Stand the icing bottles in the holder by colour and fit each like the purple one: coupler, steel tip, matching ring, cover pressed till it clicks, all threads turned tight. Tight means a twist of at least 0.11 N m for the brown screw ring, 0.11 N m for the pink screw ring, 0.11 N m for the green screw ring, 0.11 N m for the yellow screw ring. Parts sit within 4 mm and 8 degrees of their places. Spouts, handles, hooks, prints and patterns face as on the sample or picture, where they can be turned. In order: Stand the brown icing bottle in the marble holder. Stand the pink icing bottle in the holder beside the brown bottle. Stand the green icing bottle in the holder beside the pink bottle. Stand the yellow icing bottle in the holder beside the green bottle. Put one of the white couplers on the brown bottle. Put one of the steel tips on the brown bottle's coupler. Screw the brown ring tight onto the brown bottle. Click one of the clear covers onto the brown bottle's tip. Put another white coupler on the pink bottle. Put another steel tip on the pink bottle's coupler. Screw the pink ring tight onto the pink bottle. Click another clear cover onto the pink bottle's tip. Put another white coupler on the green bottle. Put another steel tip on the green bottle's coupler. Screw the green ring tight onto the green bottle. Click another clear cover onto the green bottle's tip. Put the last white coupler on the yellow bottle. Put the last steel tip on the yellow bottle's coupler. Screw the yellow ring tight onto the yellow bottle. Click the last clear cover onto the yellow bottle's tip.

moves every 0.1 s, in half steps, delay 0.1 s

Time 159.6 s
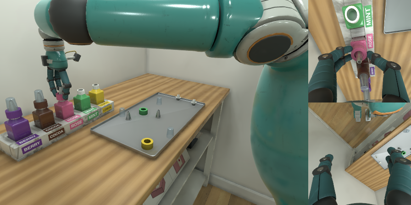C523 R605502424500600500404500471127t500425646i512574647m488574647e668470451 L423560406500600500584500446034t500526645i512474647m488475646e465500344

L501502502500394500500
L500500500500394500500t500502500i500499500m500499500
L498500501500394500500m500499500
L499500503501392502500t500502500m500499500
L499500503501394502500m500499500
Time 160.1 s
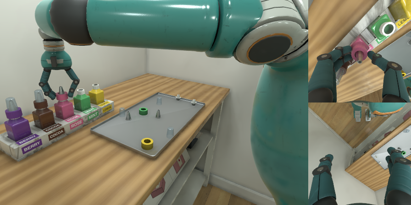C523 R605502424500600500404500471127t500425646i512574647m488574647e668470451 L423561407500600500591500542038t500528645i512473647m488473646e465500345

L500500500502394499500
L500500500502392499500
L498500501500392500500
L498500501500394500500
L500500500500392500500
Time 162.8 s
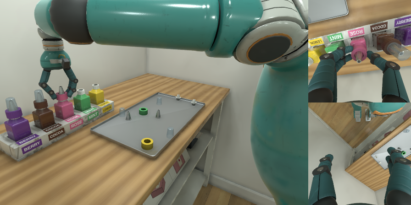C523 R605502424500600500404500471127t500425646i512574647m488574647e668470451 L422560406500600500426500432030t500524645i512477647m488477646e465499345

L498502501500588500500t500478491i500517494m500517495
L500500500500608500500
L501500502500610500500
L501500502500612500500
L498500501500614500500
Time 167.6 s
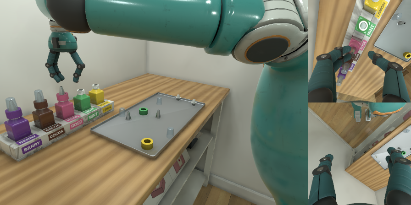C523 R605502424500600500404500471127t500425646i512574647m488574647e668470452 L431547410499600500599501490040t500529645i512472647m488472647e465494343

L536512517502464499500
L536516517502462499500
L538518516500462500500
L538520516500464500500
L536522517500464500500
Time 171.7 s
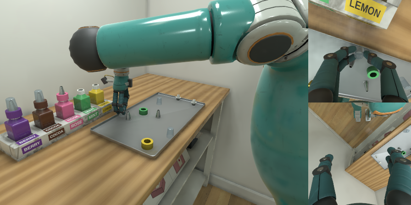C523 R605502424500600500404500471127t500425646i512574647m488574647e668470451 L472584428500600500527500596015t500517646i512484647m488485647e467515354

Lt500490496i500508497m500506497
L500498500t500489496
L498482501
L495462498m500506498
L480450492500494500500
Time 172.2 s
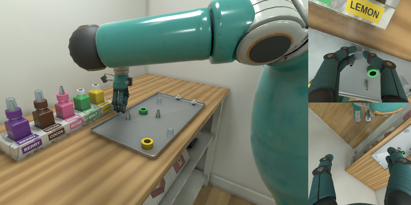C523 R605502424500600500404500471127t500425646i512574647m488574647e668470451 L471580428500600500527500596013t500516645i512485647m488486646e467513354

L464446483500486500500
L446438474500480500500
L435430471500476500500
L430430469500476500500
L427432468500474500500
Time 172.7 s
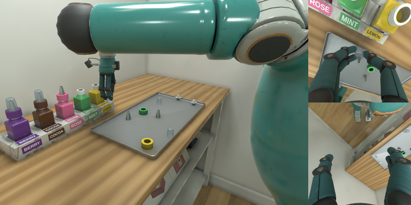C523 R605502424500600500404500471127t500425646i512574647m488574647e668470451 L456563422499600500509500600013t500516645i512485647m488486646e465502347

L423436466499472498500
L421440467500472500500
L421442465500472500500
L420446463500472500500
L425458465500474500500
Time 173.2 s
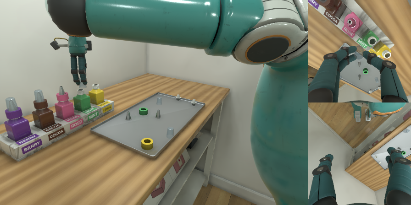C523 R605502424500600500404500471127t500425646i512574647m488574647e668470451 L435547412500600500483500598013t500516645i512485647m488486646e465495344

L432470470500476500500
L448482478498480501500
L465494485498486501500
L483506493
L495514498
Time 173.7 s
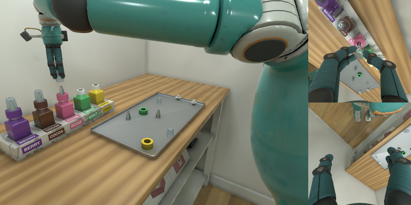C523 R605502424500600500404500471127t500425646i512574647m488574647e668470451 L422543407501600500467500595013t500516645i512485647m488486646e465494347

hold
L500504500501500502500
hold
hold
hold
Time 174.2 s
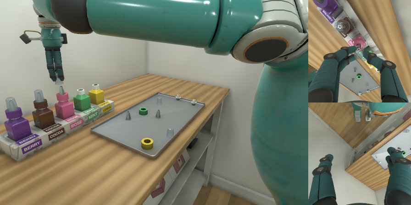C523 R605502424500600500404500471127t500425646i512574647m488574647e668470451 L422544407500600500467500595013t500516645i512485647m488486646e465494346

L503504501
L505508502
L505510502
L504510500
L502510499
L500512500
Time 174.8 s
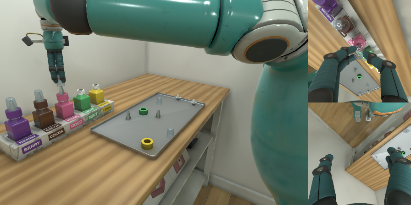C523 R605502424500600500404500471127t500425646i512574647m488574647e668470451 L423546407500600500467500595013t500516645i512485647m488486646e465495345

L500512500
L500512500
L500512500
L500512500
L501510502
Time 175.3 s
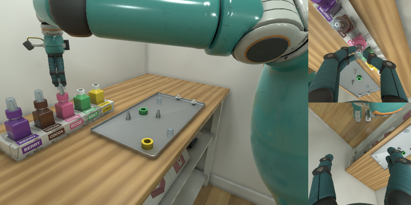C523 R605502424500600500404500471127t500425646i512574647m488574647e668470451 L423550407500600500467500595013t500516645i512485647m488486646e465496345

L500510500
L500512500
L500512500
L500512500
L500512500
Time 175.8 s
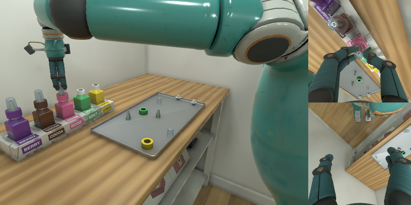C523 R605502424500600500404500471127t500425646i512574647m488574647e668470451 L423553407500600500467500595013t500516645i512485647m488486646e465497345

L500512500
L500514500m500507497
L500518500t500489496i500509497m500508497
L500522500t500488495i500510497m500509497
L500524500t500487495
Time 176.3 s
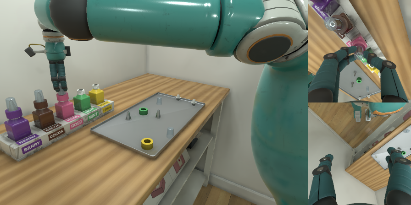C523 R605502424500600500404500471127t500425646i512574647m488574647e668470451 L423554407499600501467499594013t500516645i512486646m488486646e465498345

L500528500
L500532500i500510497
R496500502 L498502501500500500500
L498502501499500498500
hold
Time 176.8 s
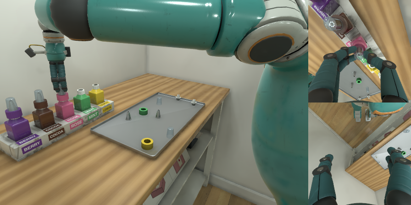C523 R605503424500600500404500471127t500425646i512574647m488574647e668471452 L423554407499600501467499594013t500515645i512485646m488486646e465498345

hold
hold
hold
L500504500497500499500t500491496i500508497m500507497
Lt500497499i500503499m500503499
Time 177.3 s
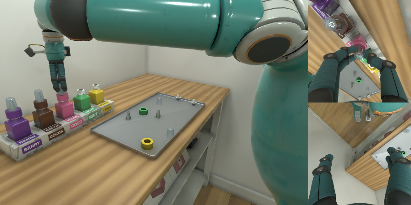C523 R605502424500600500404500471127t500425646i512574647m488574647e668470452 L423554407500600501467499594013t500515645i512485646m488486646e465498345

Lt500501500i500499500m500499500
L500500500499500498500t500502500i500498500m500498500
L500482500t500503500i500497500m500496500
L503464501t500504500i500496500m500496500
L514458506500498500500t500507500i500492500m500492500
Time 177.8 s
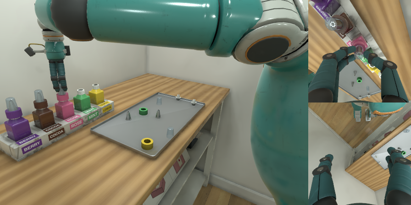C523 R605502424500600500404500471127t500425646i512574647m488574647e668470452 L423551407501600499467501594019t500518645i512482647m488483646e465497346

L533470515500496500500
L558488524500492500500i500495500
L577502534500488500500t500502500
L590514538500486500500
L596518540500484500500
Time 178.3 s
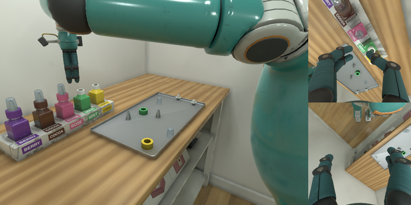C523 R605502424500600500404500471127t500425646i512574647m488574647e668470451 L437547413500600499461501592032t500525645i512475647m488476646e465495345

L597522539500484500500
L597524542502486499500
L597526542501486497500
L594526541499484498500
L596528540500484500500
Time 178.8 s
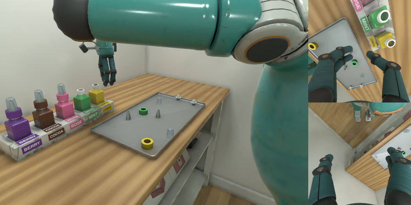C523 R605502424500600500404500471127t500425646i512574647m488574647e668470452 L464553424500600499448501585033t500525645i512475647m488476646e466501351

L596528540500484500500
L596528540499484498500
L596530540500486500500
L596528540502486499500
L596528540502484499500
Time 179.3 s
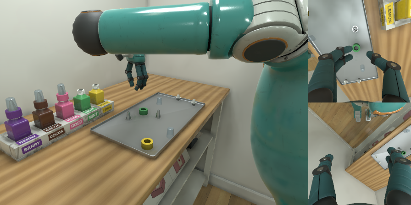C523 R605502424500600500404500471127t500425646i512574647m488574647e668470452 L490561435500600499437501577033t500525645i512475647m488476646e470510365

L594528541500484500500
L596530540500486500500
L596530540499486498500
L593528539499486498500
L596528540500484500500
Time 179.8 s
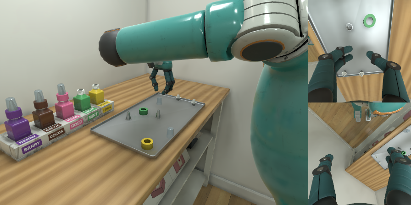C523 R605502424500600500404500471127t500425646i512574647m488574647e668470452 L516568445500600499426501568033t500525645i512475647m488476646e480519383

L596528540502484499500
L596528540502486499500
L595526538500486500500
L587522536500486500500
L575520531502488499500
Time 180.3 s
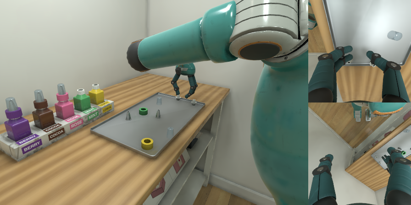C523 R605502424500600500404500471127t500425646i512574647m488574647e668470451 L542575456500600499418501557033t500525645i512475647m488476646e497525399

L555514523502492499500
L537510514500494500500
L518504509
hold
L500500500
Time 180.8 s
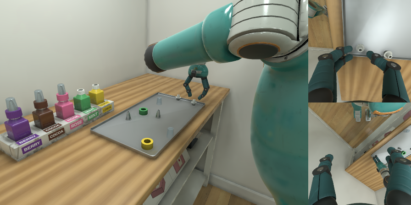C523 R605502424500600500404500471127t500425646i512574647m488574647e668470452 L553578461500600499414501551033t500525645i512475647m488476646e505526404

hold
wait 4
L496512500
L493524499
L495530498
L497530499
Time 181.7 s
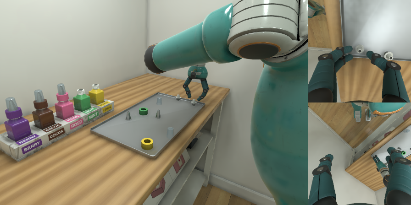C523 R605502424500600500404500471127t500425646i512574647m488574647e668470452 L552582460500600499414501551033t500525645i512475647m488476646e504528403

L500528500
L500520500
L500510500
hold
hold
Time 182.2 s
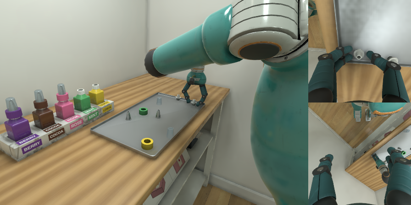C523 R605502424500600500404500471127t500425646i512574647m488574647e668470452 L552587460501600499414501551033t500525645i512475647m488476646e505530402

hold
L501498502503500501500t500495500i500505500m500504500
L499498503
Lt500495500i500505500
Lt500495500i500505500m500504500
Lt500495500i500505500m500504500
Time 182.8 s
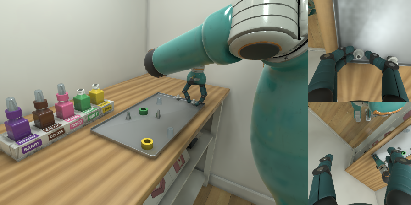C523 R605502424500600500404500471127t500425646i512574647m488574647e668470452 L552587461500600500414500551024t500520645i512480647m488479646e505530402

Lt500495500i500505500
Lt500501500i500500499m500504501
Lt500498499i500502499m500501500
Lt500494498i500505498m500503499
hold
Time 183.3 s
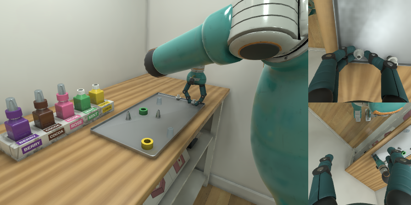C523 R605502424500600500404500471127t500425646i512574647m488574647e668470452 L552587461500600500414500551019t500519646i512482646m488482647e505530402

Li500504499m500502499
L500496500
L497482499m500503499
L487466498
L465460489
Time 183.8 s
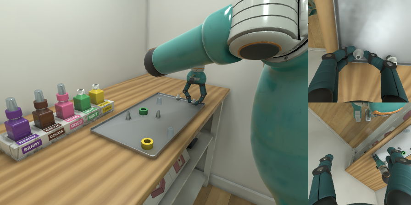C523 R605502424500600500404500471127t500425646i512574647m488574647e668470452 L551584461500600500414500552018t500517645i512482647m488482647e503528402

L438462481i500505499
L418464473m500504499
L408466471
L403468470
L400470469
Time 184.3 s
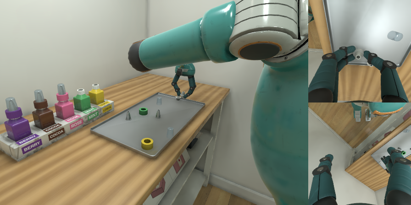C523 R605502424500600500404500471127t500425646i512574647m488574647e668470452 L532574455500600501414500552018t500517646i512482647m488482647e488522391

L400472469
L400476469t500494498m500504498
L402476468
L400476469498500501500
L400476469i500505498
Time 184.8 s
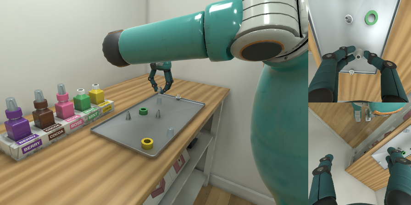C523 R605502424500600500404500471127t500425646i512574647m488574647e668470452 L504567446500600500414500552018t500517646i512482647m488482646e475515376

L400478469m500504499
L399480467
L400478469
L400480469
L400480469
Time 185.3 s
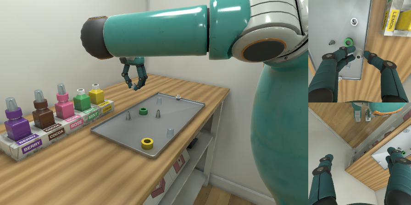C523 R605502424500600500404500471127t500425646i512574647m488574647e668470452 L477561438500600500414500552018t500517646i512483646m488482646e469507363

L399480467
L399480467
L400480469
L400480469
L411482472
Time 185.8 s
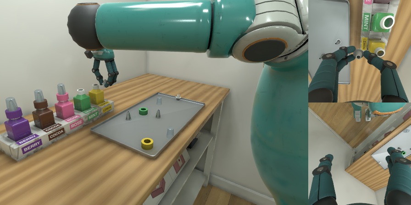C523 R605502424500600500404500471127t500425646i512574647m488574647e668470452 L449555429500600500414500551018t500517646i512483646m488482646e467502357

L423486475
L441492482
L459496487
L481504494
L495512498
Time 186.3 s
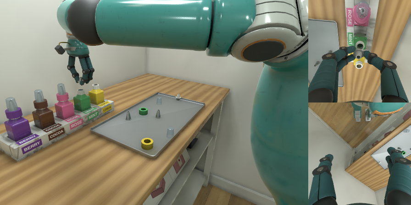C523 R605502424500600500404500471127t500425646i512574647m488574647e668470452 L432553424500600500414500551018t500517646i512483646m488482646e467501358

L500512500
hold
hold
hold
L500502500
L500506500
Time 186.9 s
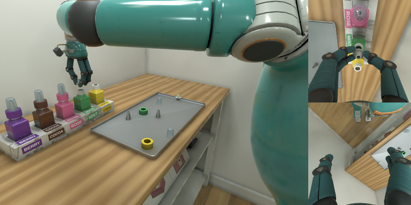C523 R605502424500600500404500471127t500425646i512574647m488574647e668470452 L432555424500600500414500551018t500517646i512483646m488482646e467502358

L500510500
L500512500
L500512500
L500512500
L500512500
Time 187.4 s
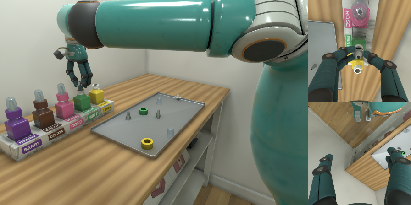C523 R605502424500600500404500471127t500425646i512574647m488574647e668470452 L432558424500600500414500551018t500517646i512483646m488482646e467503358

L500512500
L500510500
L500510500
L500512500
L500512500
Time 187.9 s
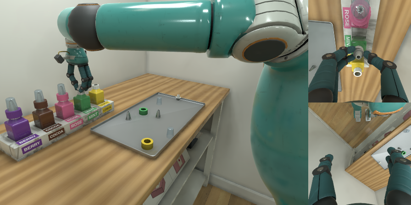C523 R605502424500600500404500471127t500425646i512574647m488574647e668470452 L432561424500600500414500551017t500517645i512483646m488482646e467504358

L500510500
L500500500
hold
hold
hold
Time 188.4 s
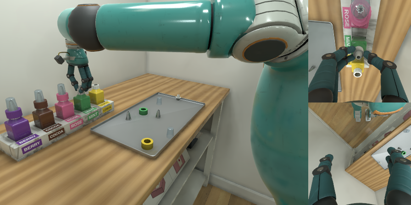C523 R605502424500600500404500471127t500425646i512574647m488574647e668470452 L432561424500600500414500551017t500517645i512483646m488482646e467504358

hold
hold
Lt500496499i500503500m500502500
Lt500499500i500501500m500501500
Lt500501500i500499500m500499500
Lt500503500i500497500m500497500
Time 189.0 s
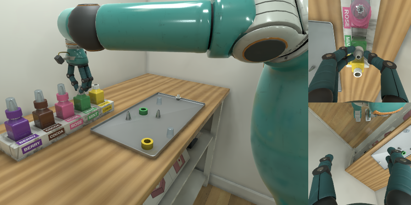C523 R605502424500600500404500471127t500425646i512574647m488574647e668470452 L432561424500600500414500551019t500518646i512482647m488482646e467504358

Lt500504500i500496500m500496500
Lt500507500i500494500m500494500
Lm500496500
Li500498500m500498500
Lt500501500
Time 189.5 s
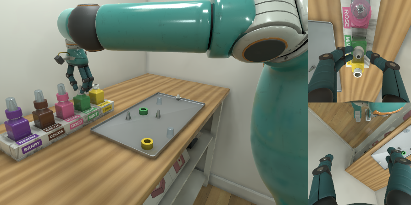C523 R605502424500600500404500471127t500425646i512574647m488574647e668470452 L432561424500600500414500551032t500525646i512476647m488476646e467504358

hold
L500492500
L500474500499500498500
L504460500
L512460498
L528472497
